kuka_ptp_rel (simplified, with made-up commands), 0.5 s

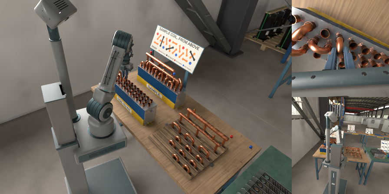R joints -26 29 32 106 -19 51 26, 363 373 191, -1 -1 -100, 66 -75 0, 15. Torso joints 535. Base. Camera -142 -850 1097, 38 67 -64, 89 -45 6

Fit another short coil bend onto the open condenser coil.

PTP_REL {A1 0.18, A2 -0.46, A3 0.24, A4 -0.26, A5 0.35, A6 0.64, A7 -0.29}
GRIP(29.7)
